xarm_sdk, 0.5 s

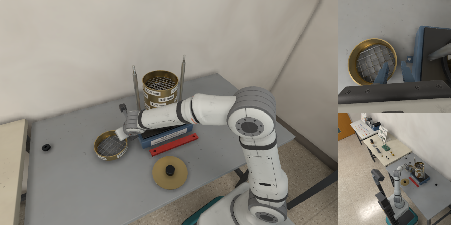R 594 305 841, 55 8 -83, 13 -99 -1, 30. Base. Camera 68 422 1489, 59 -40 -70, -53 -85 3
arm.set_servo_cartesian([594.0, 304.7, 840.7, -179.6, -33.6, 7.4])
arm.set_gripper_position(234)
base.move(0.0, 0.0, 0.0)

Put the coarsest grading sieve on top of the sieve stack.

arm.set_servo_cartesian([599.2, 302.2, 830.2, -179.7, -33.6, 7.8])
